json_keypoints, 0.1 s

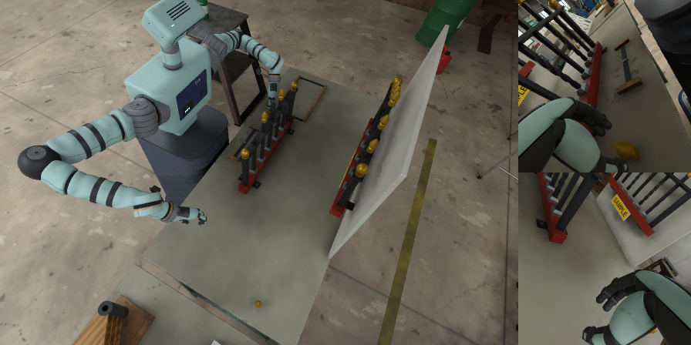R 351 -392 142, 0 1 -100, 82 57 0, 32, tips 13 17 104, 20 62 105, 5 61 105. L 286 326 60, 0 0 -100, -50 87 -1, 39, tips 13 -13 104, 20 -65 105, 5 -65 105. Base. Camera 694 -620 1015, -23 49 -84, 88 48 4
{"right": {"points": [350.6, -393.1, 261.9, 329.5, -407.1, 141.8, 372.1, -377.5, 142.0], "thumb": [13.0, 17.3, 104.4], "index": [20.3, 62.0, 105.3], "middle": [5.1, 61.4, 105.2]}, "left": {"points": [285.1, 326.5, 179.9, 270.9, 351.9, 59.8, 300.3, 300.3, 60.1], "thumb": [12.6, -13.4, 104.2], "index": [19.8, -65.3, 105.1], "middle": [5.3, -65.4, 105.2]}, "base": [0.0, 0.0, 0.000]}

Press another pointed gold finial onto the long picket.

{"right": {"points": [350.6, -392.9, 262.0, 329.6, -406.9, 141.8, 372.0, -377.4, 142.1], "thumb": [13.0, 17.3, 104.5], "index": [20.3, 61.8, 105.2]}, "left": {"points": [284.9, 326.3, 156.7, 270.7, 352.4, 36.7, 300.1, 300.8, 36.8], "thumb": [12.7, -13.2, 104.2], "index": [19.8, -64.6, 105.1], "middle": [5.3, -64.8, 105.2]}, "base": [0.0, -0.1, 0.000]}
